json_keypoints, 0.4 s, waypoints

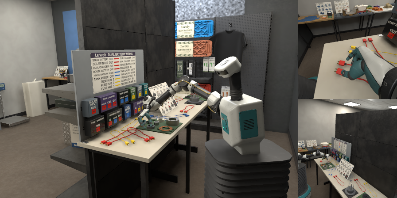R 526 -322 936, -32 55 -77, 86 51 0, 24, tips 15 20 124, 15 74 126, 6 43 74, -10 40 66, -21 39 59. Base. Camera 594 1137 1453, -5 -98 -21, -100 6 -2
{"arm": {"points": [564.9, -387.5, 1029.0, 507.2, -332.8, 936.5, 544.8, -310.5, 936.5], "thumb": [14.9, 20.0, 124.1], "index": [15.0, 74.2, 125.7], "middle": [6.0, 43.3, 74.0], "ring": [-10.5, 40.1, 65.9], "little": [-21.1, 38.8, 59.2]}, "base": [0.0, 0.0, 0.000]}

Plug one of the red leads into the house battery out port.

{"arm": {"points": [533.8, -367.0, 987.4, 476.2, -312.4, 894.7, 514.4, -289.7, 894.9], "thumb": [14.4, 19.9, 124.3], "index": [15.6, 74.8, 125.5], "middle": [5.9, 43.5, 75.0], "ring": [-10.2, 40.6, 66.1], "little": [-21.5, 38.8, 59.2]}, "base": [0.2, 0.7, 0.000]}
